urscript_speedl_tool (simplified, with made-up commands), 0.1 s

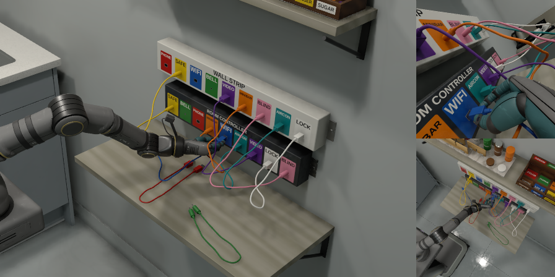R 66 1002 1503, 70 15 70, 70 0 -71, 4, tips 11 29 104, 13 52 105, 6 37 52. Base. Camera 1139, 2 55 83, 100 -3 0

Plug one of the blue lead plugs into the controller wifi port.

speedl(in_tool([0.004, -0.005, 0.015, 0.00, 0.00, 0.00]), a=5)
rq_move(255)
set_thumb([0.008, 0.041, -0.020])
set_index([0.010, -0.042, -0.021])
set_middle([0.000, 0.000, 0.009])
set_base([0.000, 0.000, 0.00])
